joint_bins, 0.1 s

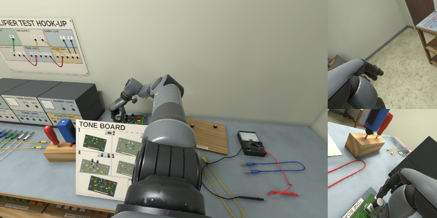R joints 8 94 -55 47 -6 60 81, 404 -705 70, 2 2 -100, 93 38 2, 4, tips 16 32 123, 25 61 125, 6 45 63, -14 43 56. L joints 55 74 -22 121 72 -96 51, 556 242 384, 0 0 -100, -100 0 0, 96, tips 17 13 122, 29 -106 123, 6 -107 125, -18 -107 121. Torso joints 687. Base. Head -83 35. Camera 61 -87 608, 10 -81 -58, -99 -12 0

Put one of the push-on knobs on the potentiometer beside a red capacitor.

126 128 129 129 129 127 127 0 128 128 128 128 128 128 128 128 128 128 128 128 128 128 128 128 128 128 128 255 128 128 128 128 128 128 128 128 128 128 128 128 128 128 128 128 128 128
